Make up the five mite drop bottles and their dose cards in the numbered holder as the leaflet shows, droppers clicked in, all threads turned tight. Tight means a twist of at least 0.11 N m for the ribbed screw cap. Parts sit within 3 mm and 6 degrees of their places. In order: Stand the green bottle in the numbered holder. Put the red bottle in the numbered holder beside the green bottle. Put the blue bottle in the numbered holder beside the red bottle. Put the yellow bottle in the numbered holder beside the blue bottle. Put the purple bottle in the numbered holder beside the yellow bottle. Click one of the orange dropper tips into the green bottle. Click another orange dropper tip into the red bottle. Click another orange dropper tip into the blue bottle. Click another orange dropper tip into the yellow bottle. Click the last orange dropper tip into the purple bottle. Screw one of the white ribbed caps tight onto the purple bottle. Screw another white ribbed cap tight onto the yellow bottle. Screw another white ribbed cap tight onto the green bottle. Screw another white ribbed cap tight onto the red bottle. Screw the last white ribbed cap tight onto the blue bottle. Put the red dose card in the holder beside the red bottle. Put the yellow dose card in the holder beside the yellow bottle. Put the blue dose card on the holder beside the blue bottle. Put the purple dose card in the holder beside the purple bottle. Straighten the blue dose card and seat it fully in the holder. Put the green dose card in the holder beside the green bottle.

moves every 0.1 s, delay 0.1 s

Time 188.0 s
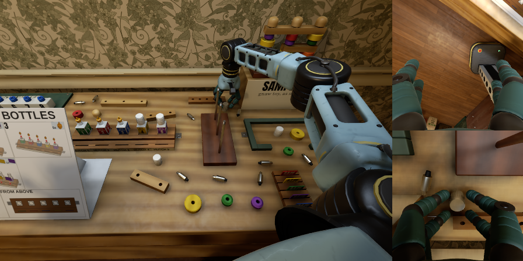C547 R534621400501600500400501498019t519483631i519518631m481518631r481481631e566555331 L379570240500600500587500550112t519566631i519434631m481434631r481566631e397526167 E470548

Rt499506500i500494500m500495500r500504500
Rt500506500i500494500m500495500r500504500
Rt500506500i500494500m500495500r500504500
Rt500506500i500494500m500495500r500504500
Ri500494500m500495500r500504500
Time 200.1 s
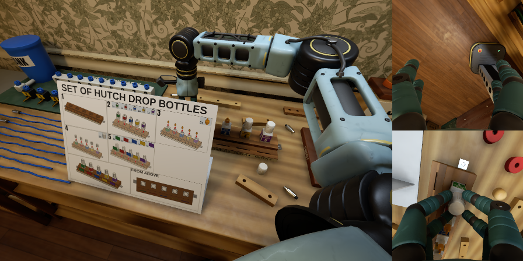C547 R495603369500600500474500597013t519485631i519515631m481515631r481485631e562544331 L379570240500600500587500550112t519566631i519434631m481434631r481566631e397526167 E470548

R501499499500423500500
R501500500500423500500
R501500499500422500500e500503500
R501500500500422500500
R501499499500422500500
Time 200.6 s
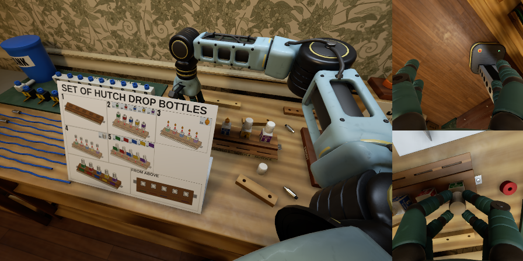C547 R495603369500600500404500527013t519485631i519515631m481515631r481485631e562545331 L379570240500600500587500550112t519566631i519434631m481434631r481566631e397526167 E470548

R501499499500423500500e499501500
R501499499500423501500
R501500499500423501500
R501500500500423500500e499501500
R501500500501422500500
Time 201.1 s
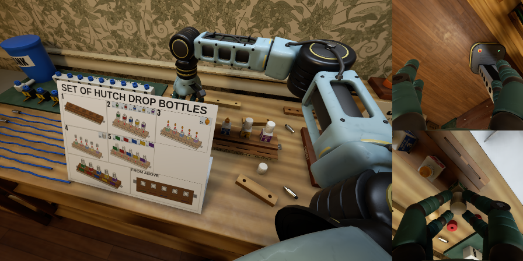C547 R495603369499600499428499431013t519485631i519515631m481515631r481485631e562546331 L379570240500600500587500550112t519566631i519434631m481434631r481566631e397526167 E470548

R501500499501422500500
R501499499501422500500
R501499499501423500500e499500500
R501499499501423501500t500504500i500495500m500495500r500504500
R500500499500423501500
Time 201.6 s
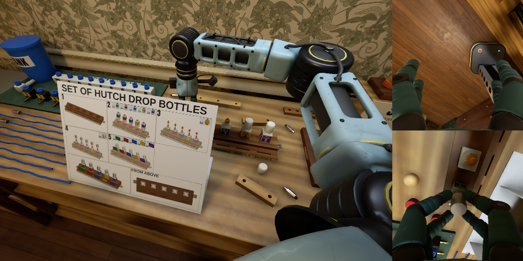C547 R495603369500600500523500403012t519486631i519514631m481514631r481486631e562547331 L379570240500600500587500550112t519566631i519434631m481434631r481566631e397526167 E470548

R500499500500426500500t500504500i500495500r500504500
R501500500500445500500t500504500i500495500m500495500r500504500
Rt500504500i500495500m500495500r500504500
Rt500504500i500495500m500495500r500504500
Rt500504500m500496500r500504500
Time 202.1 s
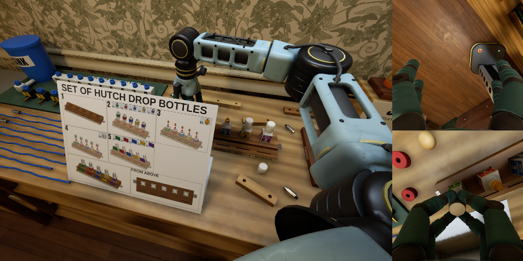C547 R495603369500600499579500439000t519492631i519507631m481507631r481491631e562548332 L379570240500600500587500550112t519566631i519434631m481434631r481566631e397526167 E470548

R501499499t500502499i500495498m500496498r500504498
Rt500509496i500485493m500486493r500514494
R501500499501504500500t500514493i500477487m500478488r500522488
R500500499501523500500t500515492i500477486m500478487r500523487e499497500
R501499499501546500500t500510495i500484491m500485492r500515492
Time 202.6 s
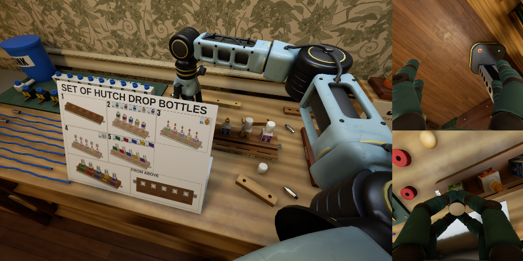C547 R495603369500600500576500435000t519494630i519505631m481504630r481494631e562548332 L379570240500600500587500550112t519566631i519434631m481434631r481566631e397526167 E470548

R500499499500564500500
R501499499500573500500t500511495i500482490m500483491r500517491e498496500
R501500499500576500500t500513493i500480488m500481489r500519489
R501500499500578500500t500514493i500478487m500479488r500521488
R501500499500578500500e498498500
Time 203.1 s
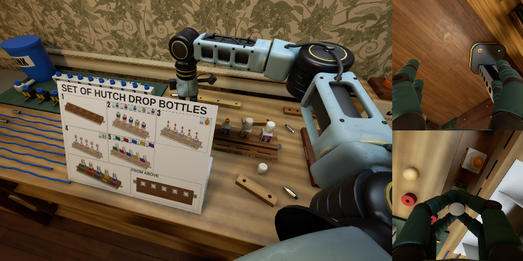C547 R495603369500600500494500400000t519494630i519505631m481505631r481494630e562547331 L379570240500600500587500550112t519566631i519434631m481434631r481566631e397526167 E470548

R501499500500578501500
R501499500500578501500
R501500500500578501500e499497500
R501500499500578500500
R501500499500578500500
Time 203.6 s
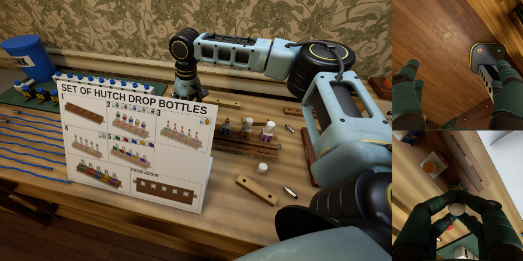C547 R495604369500600501411500455000t519494630i519505631m481504631r481494630e562546331 L379570240500600500587500550112t519566631i519434631m481434631r481566631e397526167 E470548

R501500499500578500500e498498500
R501499500500578501500
R501499500500578501500e498496500
R501499500500578501500
R501500499500578501500
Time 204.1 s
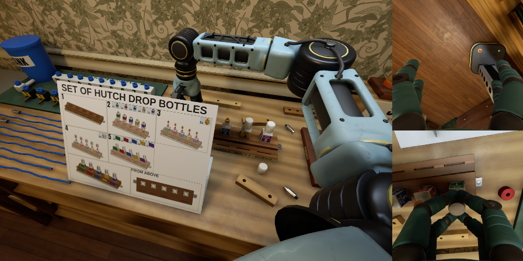C547 R495604369500600501416500554000t519494630i519505631m481504631r481494630e562545331 L379570240500600500587500550112t519566631i519434631m481434631r481566631e397526167 E470548

R501500499500579501500e499497500
R501500499500579501500
R501499499500578501500
R501499499500578500500e497496500
R501499499500578500500
